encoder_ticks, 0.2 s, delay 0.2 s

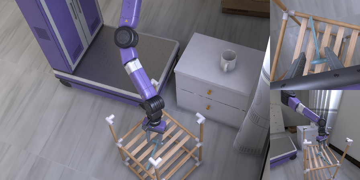R joints 94 54 -97 48 51 -53 57, 537 -584 379, 1 -26 -97, -100 -5 0, 50. Torso joints 210. Camera 959 -1265 2018, -32 47 -82, 91 39 -13
3123,2665,943,2595,2632,1443,2692,50,210

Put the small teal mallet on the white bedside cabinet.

3133,2669,943,2614,2626,1432,2697,51,169
